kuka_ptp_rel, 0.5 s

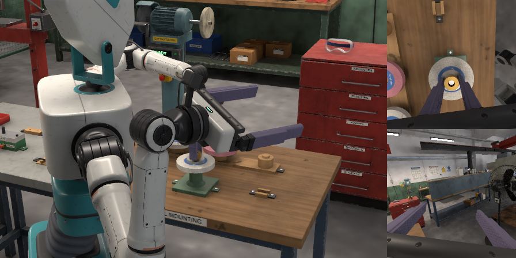R joints 6 61 75 125 -81 86 20, 354 -433 504, 95 29 -7, 26 -92 -28, 128. L joints 103 56 -101 117 -84 87 24, 402 238 122, 0 0 -100, -59 -81 0, 37. Torso joints 384. Base. Camera -67 -1345 864, 26 89 -37, 96 -28 -1

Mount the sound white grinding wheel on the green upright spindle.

R: PTP_REL {A1 -0.06, A2 -0.28, A3 -0.02, A4 0.19, A5 -0.07, A6 0.00, A7 -0.10}
L: PTP_REL {A1 -1.77, A2 0.27, A3 1.73, A4 -0.03, A5 -0.77, A6 0.58, A7 -58.85}
L: GRIP(24.9)
SET_torso({t1 1.5})
